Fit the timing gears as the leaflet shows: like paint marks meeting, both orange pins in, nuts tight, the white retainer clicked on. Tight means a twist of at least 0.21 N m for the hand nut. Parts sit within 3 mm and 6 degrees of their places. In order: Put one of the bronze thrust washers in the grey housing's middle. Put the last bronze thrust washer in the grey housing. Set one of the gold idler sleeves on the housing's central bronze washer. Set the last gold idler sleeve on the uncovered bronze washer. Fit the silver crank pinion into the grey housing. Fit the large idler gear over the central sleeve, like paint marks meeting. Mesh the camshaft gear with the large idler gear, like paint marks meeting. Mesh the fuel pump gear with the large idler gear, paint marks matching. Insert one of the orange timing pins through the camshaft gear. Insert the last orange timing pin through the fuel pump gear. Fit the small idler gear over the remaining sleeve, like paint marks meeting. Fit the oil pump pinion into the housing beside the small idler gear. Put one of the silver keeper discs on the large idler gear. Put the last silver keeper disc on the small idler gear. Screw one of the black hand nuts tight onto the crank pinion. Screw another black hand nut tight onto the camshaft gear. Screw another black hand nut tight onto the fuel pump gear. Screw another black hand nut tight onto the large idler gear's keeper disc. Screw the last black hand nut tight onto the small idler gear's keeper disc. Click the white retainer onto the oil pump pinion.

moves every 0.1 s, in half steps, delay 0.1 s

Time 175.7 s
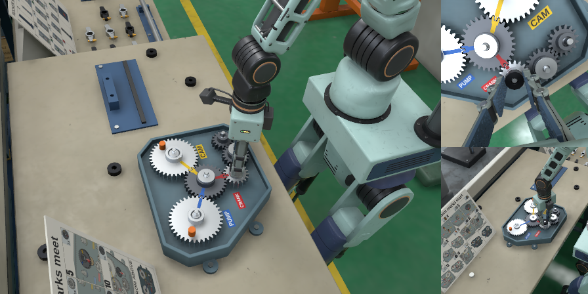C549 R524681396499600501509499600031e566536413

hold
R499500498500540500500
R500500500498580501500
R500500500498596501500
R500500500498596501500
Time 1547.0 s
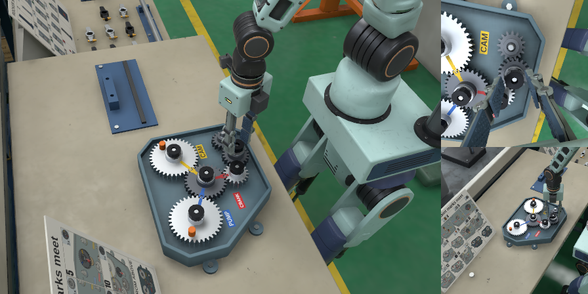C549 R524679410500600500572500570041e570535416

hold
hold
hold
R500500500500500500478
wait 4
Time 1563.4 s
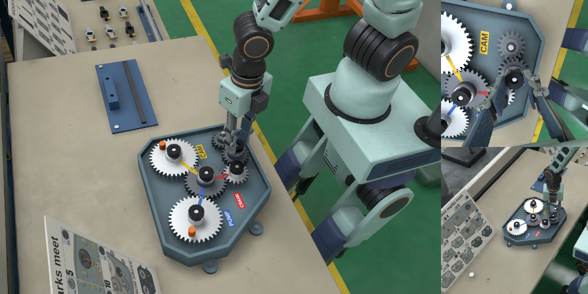C549 R524679410500600500572500570032e570535417

hold
hold
hold
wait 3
R500500500500500500515
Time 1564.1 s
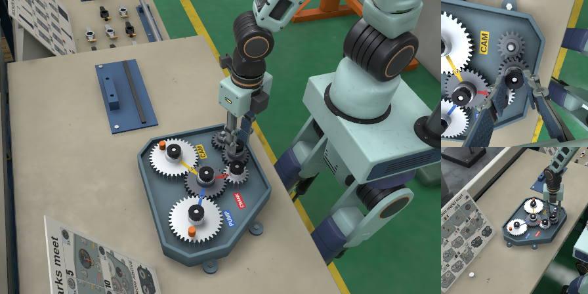C549 R524679410500600500572500570031e570535416

R500500500500500500509
hold
hold
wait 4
R500500500500500500478
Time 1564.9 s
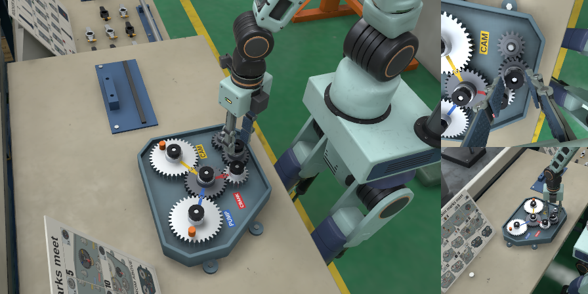C549 R524679410500600500572500570040e570535416

hold
hold
hold
hold
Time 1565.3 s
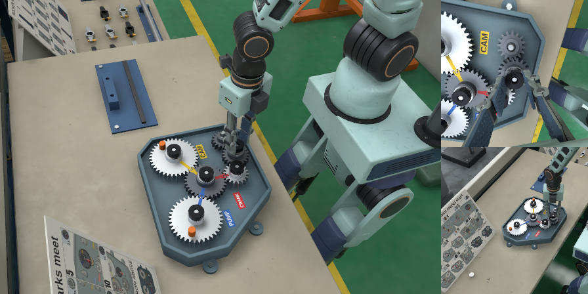C549 R524679410500600500572500570032e570535416

hold
hold
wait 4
R500500500500500500515
R500500500500500500509
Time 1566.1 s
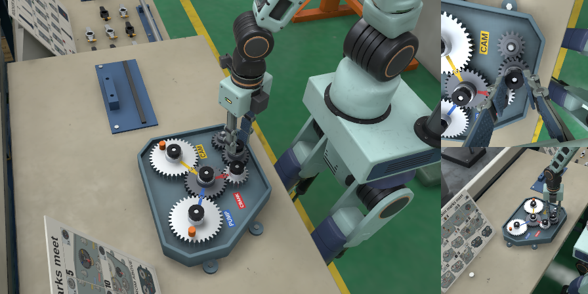C549 R524679410500600500572500570032e570535416

hold
hold
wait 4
R500500500500500500478
hold
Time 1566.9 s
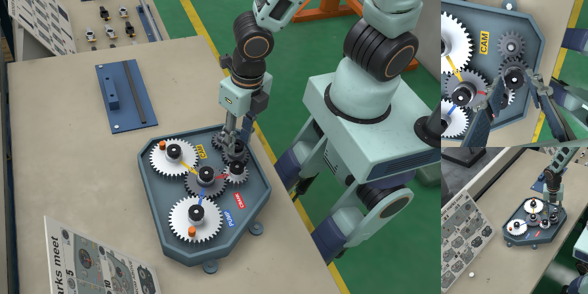C549 R524679410500600500572500570040e570535416

hold
hold
hold
hold
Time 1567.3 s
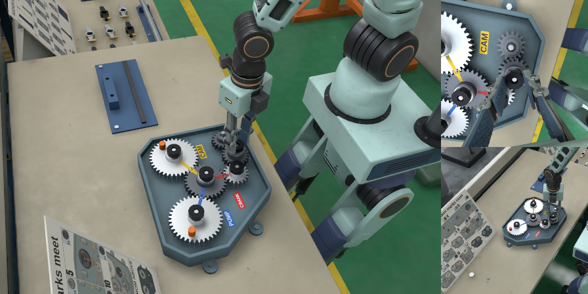C549 R524679410500600500572500570032e570535416

hold
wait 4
R500500500500500500515
R500500500500500500509
hold
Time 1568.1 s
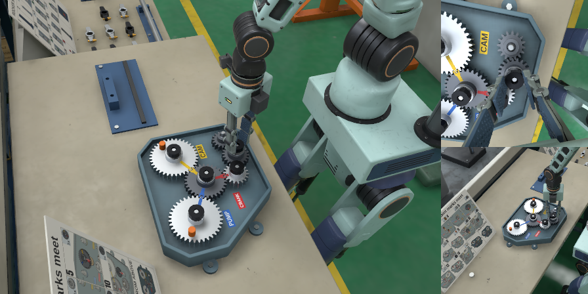C549 R524679410500600500572500570033e570535416

hold
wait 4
R500500500500500500478
hold
hold
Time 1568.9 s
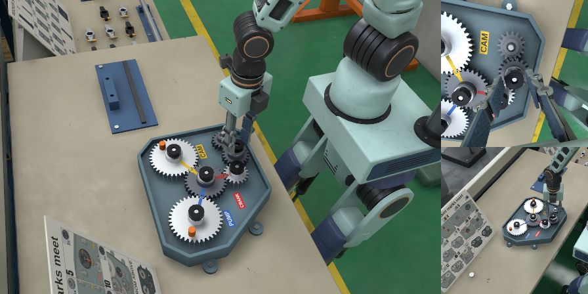C549 R524679410500600500572500570039e570535416

hold
hold
hold
hold
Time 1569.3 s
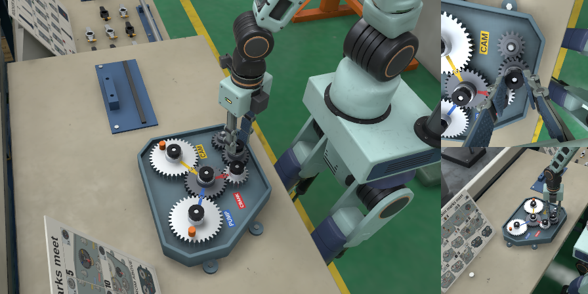C549 R524679410500600500572500570031e570535416

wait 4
R500500500500500500515
R500500500500500500509
hold
hold
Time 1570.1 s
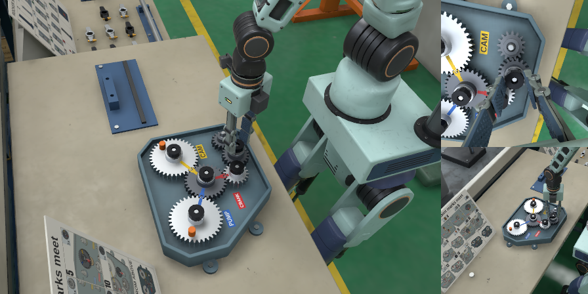C549 R524679410500600500572500570039e570535416

hold
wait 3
R500500500500500500478
hold
hold
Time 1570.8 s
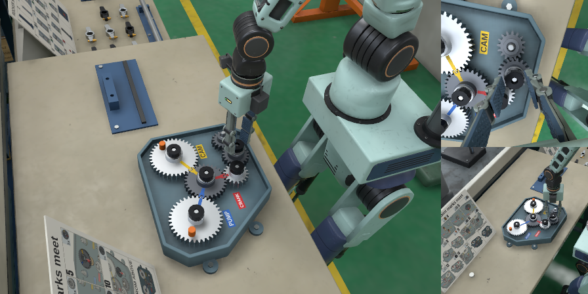C549 R524679410500600500572500570034e570535416

hold
hold
hold
hold
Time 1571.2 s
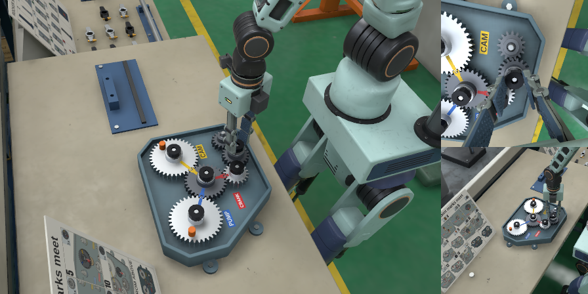C549 R524679410500600500572500570031e570535416

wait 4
R500500500500500500515
R500500500500500500509
hold
hold
